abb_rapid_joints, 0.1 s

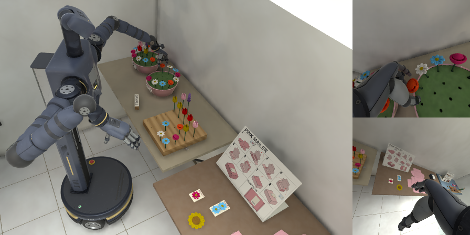R joints 93 107 -50 120 -79 91 -163, 329 -460 496, 0 0 -100, 100 0 0, 96, tips 15 -12 123, 21 106 124, 4 106 125, -13 107 122, -28 104 102. L joints 71 84 -105 69 98 -29 34, 457 655 107, 3 -29 -96, -71 -68 19, 41, tips 15 -8 124, 14 -85 126, 7 -44 71, -10 -41 62, -22 -40 56. Torso joints 819. Base. Camera 486 -1147 1321, 4 71 -70, 100 0 7
T_ROB_R: MoveAbsJ [92.7,107.0,-50.4,120.2,-78.6,90.8,-163.4], vmax, fine, tool0;
T_ROB_R: g_MoveTo 96.0;
T_ROB_R: Set_thumb [15.0,-12.1,123.1];
T_ROB_R: Set_index [21.1,105.7,124.2];
T_ROB_R: Set_middle [4.0,106.3,125.3];
T_ROB_R: Set_ring [-12.5,106.7,121.6];
T_ROB_R: Set_little [-28.1,104.4,102.2];
T_ROB_L: MoveAbsJ [70.7,83.7,-104.6,68.7,98.3,-29.3,33.8], vmax, fine, tool0;
T_ROB_L: g_MoveTo 41.3;
T_ROB_L: Set_thumb [14.8,-8.3,124.4];
T_ROB_L: Set_index [14.3,-85.5,125.8];
T_ROB_L: Set_middle [6.7,-43.8,70.6];
T_ROB_L: Set_ring [-10.1,-40.8,62.3];
T_ROB_L: Set_little [-21.9,-39.8,55.5];
Set_torso [818.7];
Set_base [0.0,0.0,0.0];

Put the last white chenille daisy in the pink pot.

T_ROB_R: Set_thumb [14.9,-12.0,123.1];
T_ROB_L: MoveAbsJ [70.8,83.8,-104.5,68.8,98.1,-29.4,33.9], vmax, fine, tool0;
T_ROB_L: Set_thumb [15.0,-8.1,124.4];
T_ROB_L: Set_index [15.3,-85.1,125.8];
T_ROB_L: Set_middle [6.7,-43.7,73.6];
T_ROB_L: Set_ring [-10.1,-40.8,64.3];
T_ROB_L: Set_little [-21.5,-39.8,56.9];
